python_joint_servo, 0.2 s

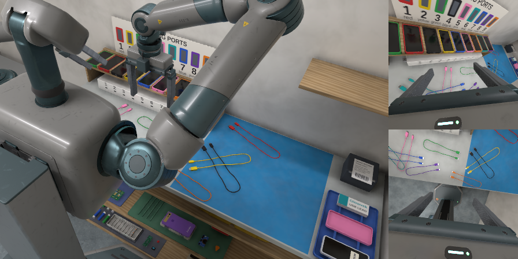R joints 136 22 -105 131 -53 68 -84, 360 -47 1241, 0 0 -100, 0 -100 0, 128. L joints 93 85 -100 112 107 -41 18, 586 409 1099, 50 -51 -70, -14 -84 52, 128. Torso joints 807. Base. Camera -280 -501 1839, 66 31 -68, 47 -88 6
right.servo_j([2.375, 0.379, -1.839, 2.282, -0.928, 1.179, -1.474])
right.gripper.move(0.128)
left.servo_j([1.628, 1.479, -1.744, 1.954, 1.875, -0.720, 0.319])
left.gripper.move(0.128)
torso.move(0.807)
base.move(0.000, 0.000, 0.000)

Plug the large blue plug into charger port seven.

right.servo_j([2.377, 0.377, -1.839, 2.283, -0.927, 1.178, -1.472])
left.servo_j([1.680, 1.442, -1.754, 1.943, 1.821, -0.941, 0.376])
